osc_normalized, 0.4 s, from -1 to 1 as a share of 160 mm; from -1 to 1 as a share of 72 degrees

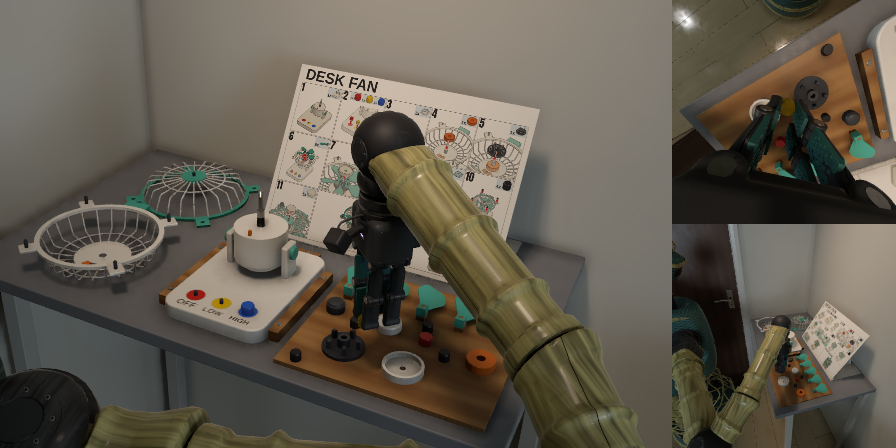R 485 -445 918, -1 0 -100, 81 59 -1, 18. Camera -397 -620 1543, 84 22 -49, 28 -96 4

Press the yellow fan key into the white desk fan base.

[0.123, 0.546, 0.133, 0.000, -0.001, 0.130, 0.84]
